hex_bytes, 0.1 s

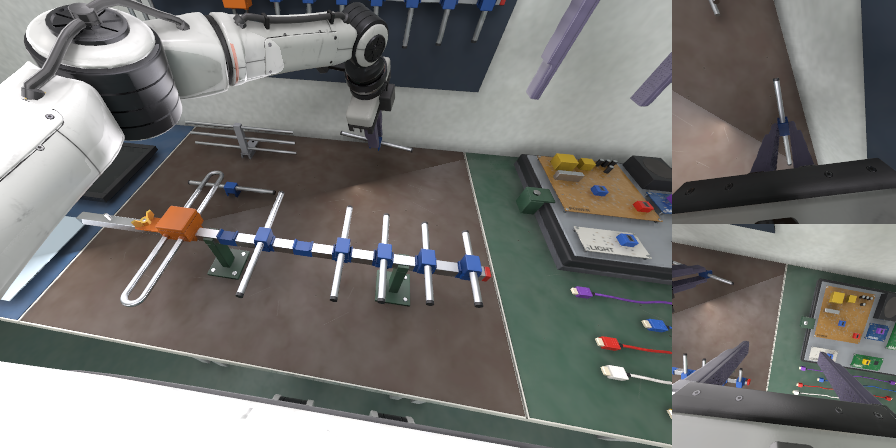R 348 162 360, 0 100 0, 99 0 -14, 128. L 93 351 539, 23 89 40, 30 -45 84, 19. Base. Head 8 52. Camera 435, 0 78 62, 100 0 0

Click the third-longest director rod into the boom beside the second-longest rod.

8008008008008008000007FF7B572D85C7F98C6FFF800800800800800
